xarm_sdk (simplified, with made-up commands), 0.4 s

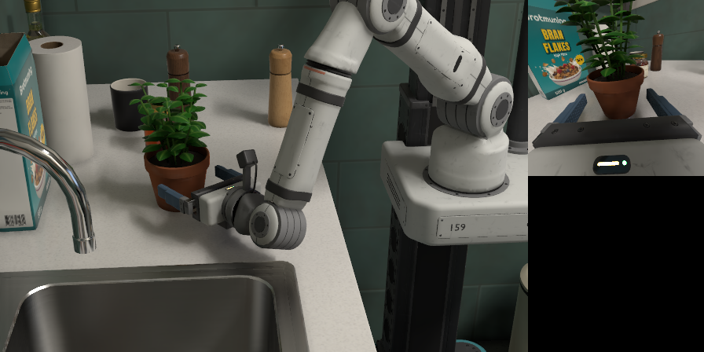R 192 -525 61, -80 -59 -5, -59 80 -3, 110. Camera 1433 -475 703, -89 5 -46, 6 100 -1
arm.set_servo_cartesian([192.0, -525.4, 60.7, -152.9, -86.7, -170.6])
arm.set_gripper_position(850)

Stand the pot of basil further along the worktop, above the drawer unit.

arm.set_servo_cartesian([146.2, -556.1, 52.3, -152.5, -86.7, -172.8])
